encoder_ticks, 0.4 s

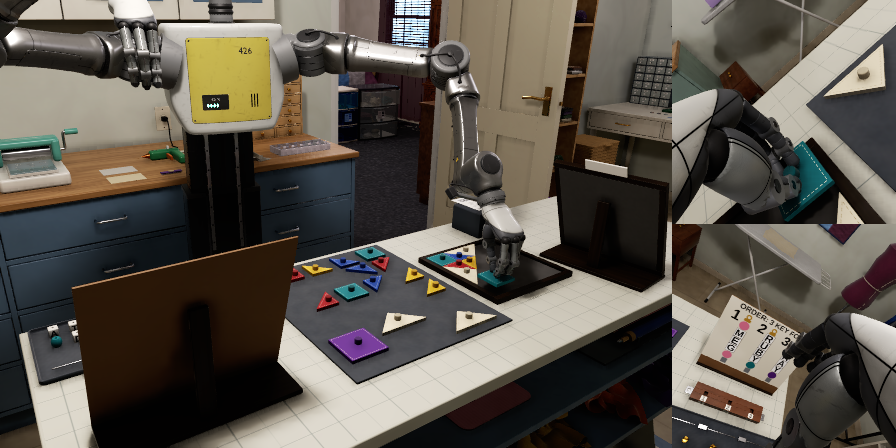R joints 73 72 -29 115 -102 102 -126, 531 -238 1318, 0 0 -100, 100 0 0, 104, tips 9 -10 133, 25 112 135, 7 113 135, -11 113 131. L joints 66 70 -111 84 25 -16 92, 690 464 880, 0 -1 -100, -100 -1 0, 6, tips 17 -41 134, 25 -65 135, 6 -61 135, -11 -47 60. Torso joints 824. Base. Camera 1603 -327 1423, -86 37 -35, 39 92 0
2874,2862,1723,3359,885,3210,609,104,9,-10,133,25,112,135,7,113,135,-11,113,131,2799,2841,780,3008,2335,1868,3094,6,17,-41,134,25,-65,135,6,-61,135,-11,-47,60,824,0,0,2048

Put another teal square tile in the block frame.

2875,2862,1723,3359,885,3210,610,104,9,-10,133,25,112,135,7,113,135,-11,113,131,2795,2838,776,2987,2339,1886,3082,0,15,-45,133,25,-60,134,7,-60,135,-11,-46,61,824,0,0,2048
